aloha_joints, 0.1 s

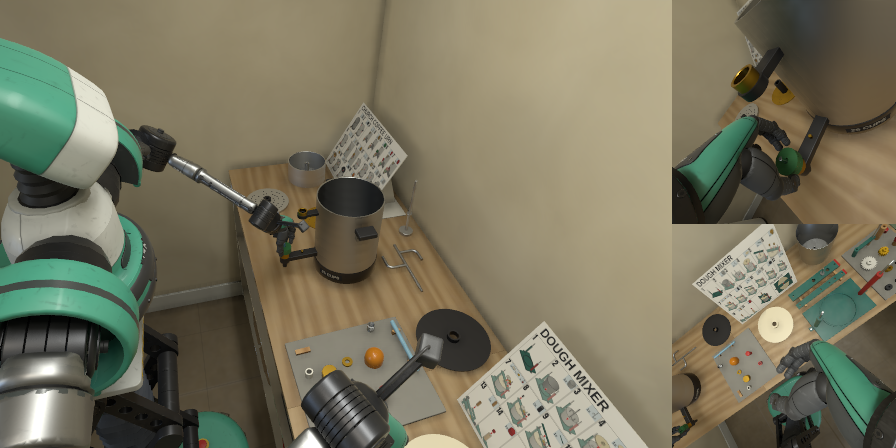R joints -16 76 41 117 -82 92 -87, 377 -339 467, 5 79 -61, 48 -56 -68, 30, tips 15 24 125, 24 69 125, 6 69 125, -10 40 66, -22 39 60. L joints 30 62 -61 106 20 -82 109, 418 356 119, 1 0 -100, -53 -85 0, 44, tips 15 -17 124, 24 -76 125, 7 -76 125, -10 -41 64, -21 -39 59. Torso joints 415. Base. Camera 215 -615 1034, 27 72 -64, 95 -30 6
[0.520, 1.075, -1.062, 1.853, 0.350, -1.431, 1.899, 0.46, 0.015, -0.017, 0.124, 0.024, -0.076, 0.125, 0.007, -0.076, 0.125, -0.010, -0.041, 0.064, -0.021, -0.039, 0.059, -0.288, 1.323, 0.717, 2.045, -1.436, 1.614, -1.511, 0.31, 0.015, 0.024, 0.125, 0.024, 0.069, 0.125, 0.006, 0.069, 0.125, -0.010, 0.040, 0.066, -0.022, 0.039, 0.060, 0.415, 0.000, 0.000, 0.000]

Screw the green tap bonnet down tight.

[0.561, 0.914, -1.013, 1.716, 0.419, -1.712, 2.146, 0.46, 0.016, -0.017, 0.124, 0.024, -0.076, 0.125, 0.007, -0.076, 0.125, -0.010, -0.041, 0.065, -0.021, -0.039, 0.059, -0.288, 1.321, 0.717, 2.046, -1.437, 1.613, -1.511, 0.31, 0.015, 0.024, 0.125, 0.024, 0.069, 0.125, 0.006, 0.069, 0.125, -0.010, 0.040, 0.065, -0.021, 0.039, 0.060, 0.415, 0.000, 0.000, 0.000]
